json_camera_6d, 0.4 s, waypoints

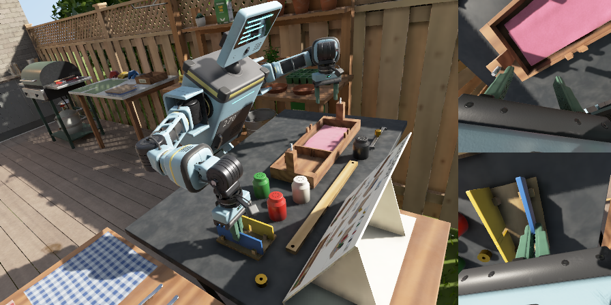R 25 232 802, 17 87 47, -59 47 -66, 5. L 436 -241 1273, 17 87 47, -98 20 -1, 70. Base. Camera 1425, -17 -87 -47
{"right": {"position": [0.025, 0.232, 0.802], "rotation": [0.788, 0.165, -0.592, -0.591, 0.469, -0.656], "gripper": 0.005}, "left": {"position": [0.436, -0.241, 1.273], "rotation": [0.104, 0.461, -0.881, -0.980, 0.198, -0.012], "gripper": 0.070}, "base": [0.000, 0.000, 0.000]}

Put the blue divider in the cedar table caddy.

{"right": {"position": [0.014, 0.146, 0.771], "rotation": [0.751, 0.183, -0.634, -0.636, 0.454, -0.623], "gripper": 0.000}, "left": {"position": [0.436, -0.241, 1.273], "rotation": [0.104, 0.461, -0.881, -0.980, 0.198, -0.012], "gripper": 0.070}, "base": [0.000, 0.000, 0.000]}
